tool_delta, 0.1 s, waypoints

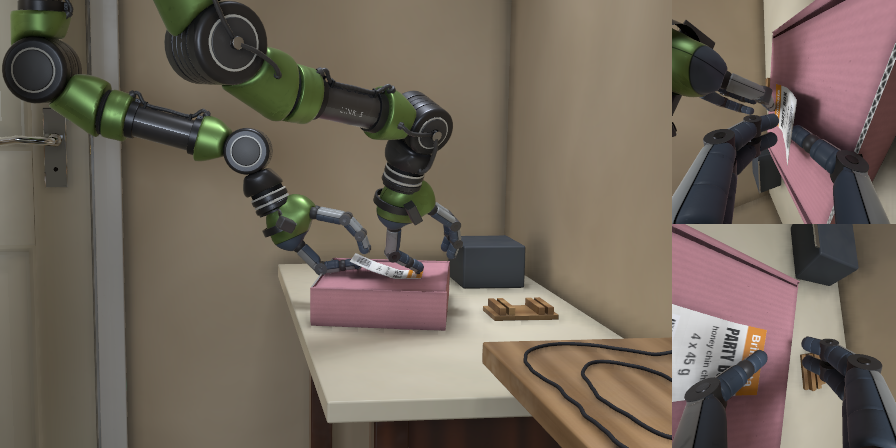R 151 280 1590, 41 79 46, 86 -50 9, 37, tips 0 -27 145, 12 27 147, -12 27 146. L 35 279 1601, 90 42 -12, -42 91 5, 12, tips 0 15 145, 12 -14 147, -12 -14 147. Base. Camera 366, 0 14 99, 100 -1 0

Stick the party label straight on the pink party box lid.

R497496503500500499512t500488502i500500500m500499500 L500503499500499500509t500509501i500496500m500496500 B500500500
